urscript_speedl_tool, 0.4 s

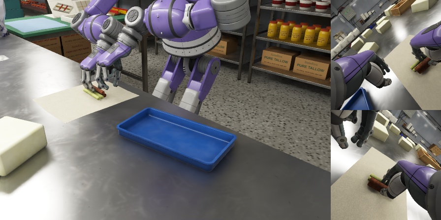R -258 435 1034, -1 100 -1, -76 -1 -65, 16, tips 15 29 124, 24 60 126, 7 61 125, -10 42 56. L -180 378 922, -1 100 0, 85 1 52, 18, tips 15 -30 124, 24 -63 126, 6 -63 125, -10 -40 66. Base. Camera 466, 0 46 89, 100 0 0

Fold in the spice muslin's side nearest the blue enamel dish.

speedl(in_tool([0.000, 0.000, 0.000, 0.00, 0.00, 0.00]), a=5) # right
rq_move(203) # right
set_thumb([0.000, 0.003, 0.000]) # right
set_index([0.000, 0.008, 0.000]) # right
set_middle([0.000, 0.004, 0.000]) # right
set_ring([0.000, -0.004, 0.020]) # right
speedl(in_tool([0.000, 0.000, 0.000, 0.00, 0.00, 0.00]), a=5) # left
rq_move(206) # left
set_thumb([0.000, 0.000, 0.000]) # left
set_index([0.000, 0.000, 0.000]) # left
set_middle([0.000, 0.000, 0.000]) # left
set_ring([0.000, 0.000, 0.000]) # left
set_base([0.000, 0.000, 0.000])
